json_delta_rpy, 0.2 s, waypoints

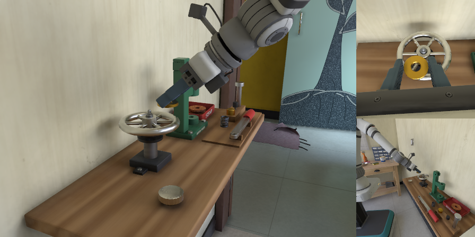R 646 -7 161, 68 33 -65, 43 -90 -1, 41. Camera 214 382 314, 68 -66 -32, -69 -72 0

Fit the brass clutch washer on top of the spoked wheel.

{"arm": {"position": {"x": 42.0, "y": 4.6, "z": -3.3}, "rotation": {"roll": 0.1, "pitch": -0.2, "yaw": -0.1}, "grip": 0.28}}
